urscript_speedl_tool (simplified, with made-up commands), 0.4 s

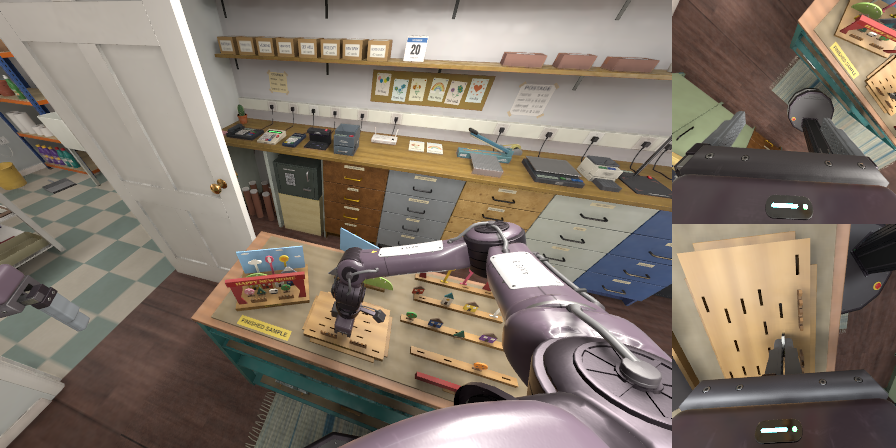R 37 716 314, 0 100 -1, -30 -1 -95, 2. L -448 346 138, 0 100 0, 93 0 37, 110. Base. Head -22 42. Camera 777, 0 67 75, 100 -1 0

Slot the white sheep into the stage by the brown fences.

right: speedl(in_tool([0.000, 0.001, 0.030, 0.00, 0.00, 0.00]), a=5)
right: rq_move(255)
left: speedl(in_tool([0.000, 0.000, 0.000, 0.00, 0.00, 0.00]), a=5)
left: rq_move(0)
set_base([0.000, 0.000, 0.000])
set_head([0.00, 0.00])
